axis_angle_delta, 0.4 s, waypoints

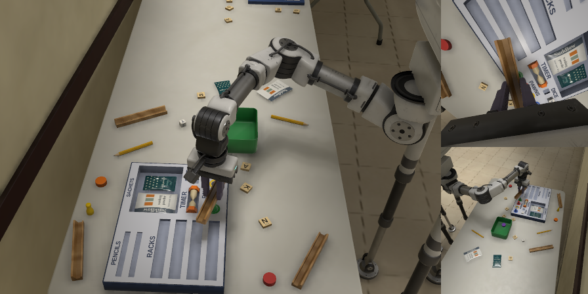R 736 191 119, -1 0 -100, 95 -30 -1, 24. Base. Camera 692 1018 1056, 2 -73 -69, -100 -4 1

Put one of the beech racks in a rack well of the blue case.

position: -0.2 9.3 -3.1; rotation: 0.02 -0.02 1.00 15.6; gripper: 0.0
base: 0.0 0.0 0.0
